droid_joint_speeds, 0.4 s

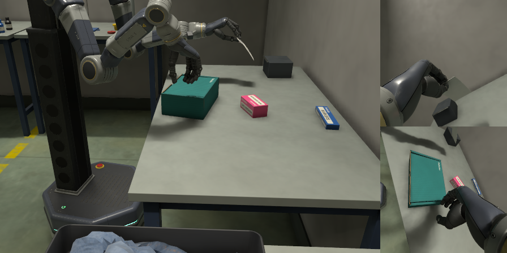R joints 28 43 -13 86 39 -111 -50, 512 -269 948, -8 -11 -99, 61 78 -13, 30, tips 15 24 124, 21 69 125, 4 70 126, -13 70 121, -28 72 109. L joints 11 15 -28 95 122 28 -119, 640 153 1002, 84 10 -54, -53 -8 -84, 0, tips 15 -40 123, 20 -51 125, 4 -51 125, -12 -45 121, -27 -49 109. Torso joints 583. Base. Camera 793 -1307 1299, -21 88 -44, 97 24 1

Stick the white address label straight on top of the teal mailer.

[0.00, 0.00, 0.00, 0.00, 0.00, 0.00, 0.00, 0.68, 0.000, 0.000, 0.000, 0.000, 0.000, 0.000, 0.000, 0.000, 0.000, 0.000, 0.000, 0.000, 0.000, 0.000, 0.000, -0.43, -0.09, -0.20, 0.16, -0.33, 0.48, 0.20, 1.00, 0.000, 0.000, 0.000, 0.000, 0.000, 0.000, 0.000, 0.000, 0.000, 0.000, 0.000, 0.000, 0.000, 0.000, 0.000, 0.000, 0.000, 0.000, 0.000]
